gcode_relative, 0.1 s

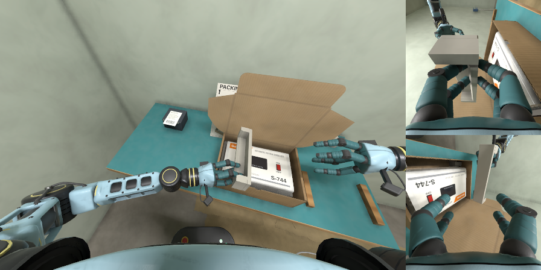R 328 -346 284, 27 84 -47, 5 48 88, 79, tips 19 -48 131, 19 47 131, -19 47 132, -19 -48 131. L 317 -111 203, 14 -99 -5, -2 5 -100, 9, tips 19 12 130, 19 -13 130, -19 -12 131, -19 13 131. Base. Head 0 51. Camera 127 7 644, 62 0 -78, 0 -100 0

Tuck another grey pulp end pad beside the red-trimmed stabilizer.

T1 G91 G1 X-2.3 Y-0.3 Z-3.1 A1.9 B0.8 C0.2 S79.4
T2 G91 G1 X-7.0 Y-26.1 Z0.4 A-4.5 B0.6 C-0.3 S0.0
